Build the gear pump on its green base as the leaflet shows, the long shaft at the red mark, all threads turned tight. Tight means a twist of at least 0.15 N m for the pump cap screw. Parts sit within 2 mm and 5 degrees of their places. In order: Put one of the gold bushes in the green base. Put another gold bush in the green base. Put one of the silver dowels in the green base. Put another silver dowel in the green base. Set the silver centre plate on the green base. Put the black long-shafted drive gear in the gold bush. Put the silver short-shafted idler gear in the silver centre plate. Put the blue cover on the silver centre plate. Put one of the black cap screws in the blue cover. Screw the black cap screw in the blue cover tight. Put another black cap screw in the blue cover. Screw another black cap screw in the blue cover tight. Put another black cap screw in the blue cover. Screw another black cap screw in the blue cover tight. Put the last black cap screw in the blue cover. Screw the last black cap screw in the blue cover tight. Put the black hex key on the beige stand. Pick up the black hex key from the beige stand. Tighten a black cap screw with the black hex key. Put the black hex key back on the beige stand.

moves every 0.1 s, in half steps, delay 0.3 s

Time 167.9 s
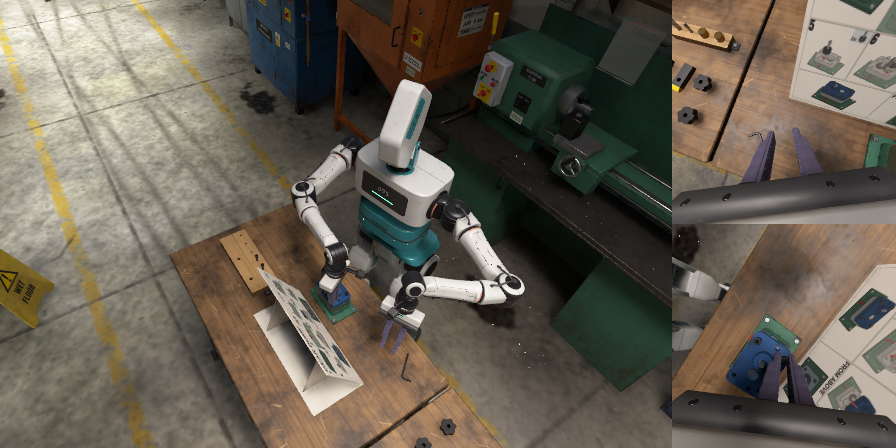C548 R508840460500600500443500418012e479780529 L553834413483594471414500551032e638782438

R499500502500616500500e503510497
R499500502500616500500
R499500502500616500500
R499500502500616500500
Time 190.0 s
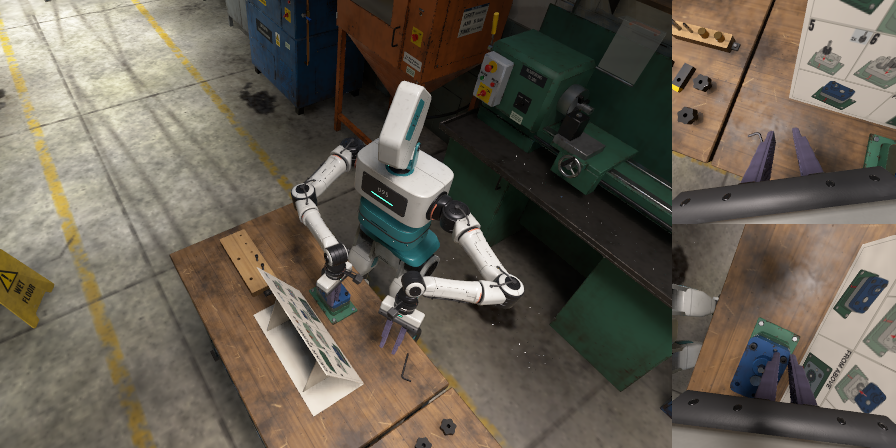C548 R508841460500600500436500423016e480782529 L553834413483594471414500551032e638783438

R494442506500502500500
R469430519500514500500
R440436535500528500514
R421454548500536500500e438466555
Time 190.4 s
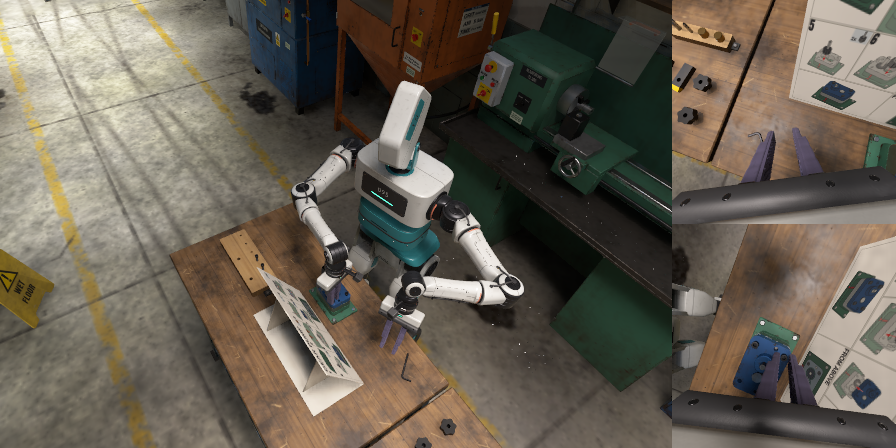C548 R508836460500600500436500423016e480781529 L553834413483594471414500551032e638783438

R408470556500542500500e435464563
R402480561500546500500
R400488562501546498500
R398492561501546498500
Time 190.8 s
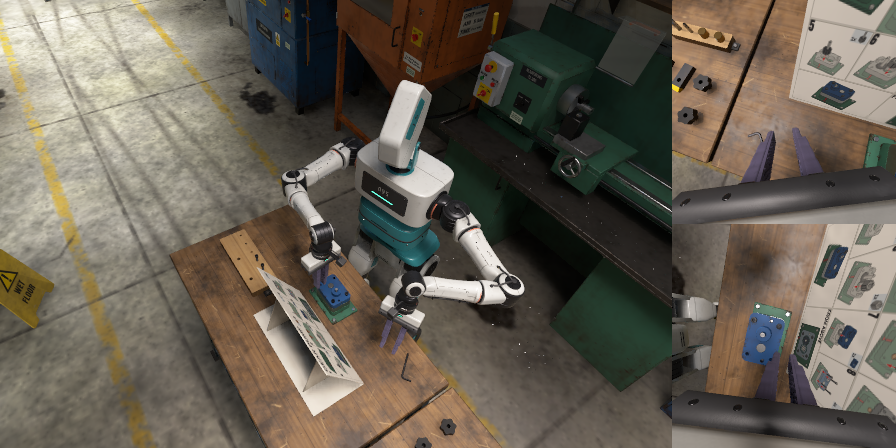C548 R494824469499600499420499439026e471773536 L553833413483594471414500551032e638783438

R397498563502548501500
R398506561502548501500
R400516562502546501500
R405536560502544501500
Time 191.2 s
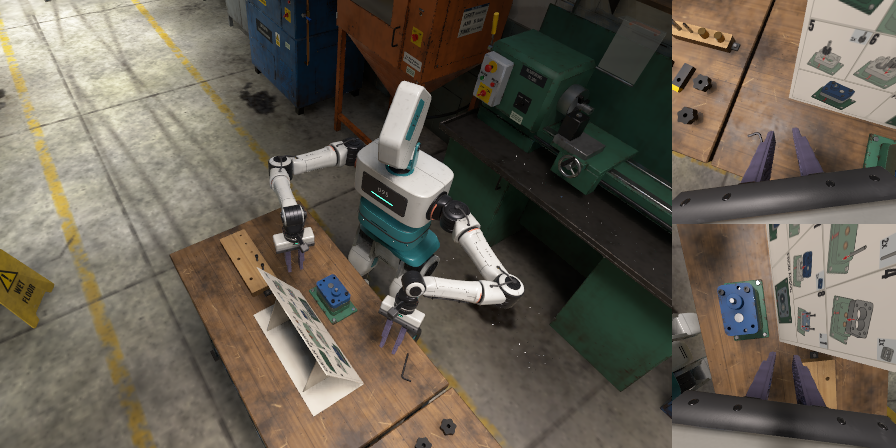C548 R471822483500600499404500472030e457771553 L553834413483594471414500551032e638783438

R413554554500540500500
R433574539500530500500
R456584526502518501500
R479570512501508503500
